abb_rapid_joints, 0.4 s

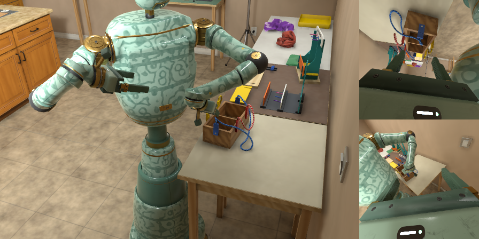R joints 63 54 -31 99 -78 100 -77, 413 -195 568, -7 93 -37, 100 8 0, 110. L joints 82 22 -112 117 150 -132 -87, 216 179 247, -43 56 -71, -80 -60 1, 70. Torso joints 529. Base. Camera 1411 -478 1068, -78 33 -53, 41 91 -3
T_ROB_R: MoveAbsJ [62.8,54.1,-30.7,98.7,-78.2,100.1,-77.1], vmax, fine, tool0;
T_ROB_R: g_MoveTo 110.0;
T_ROB_L: MoveAbsJ [82.0,22.1,-111.5,116.7,150.4,-131.6,-87.2], vmax, fine, tool0;
T_ROB_L: g_MoveTo 69.6;
Set_torso [529.3];
Set_base [0.0,0.0,0.0];

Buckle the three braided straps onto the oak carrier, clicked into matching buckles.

Stop;
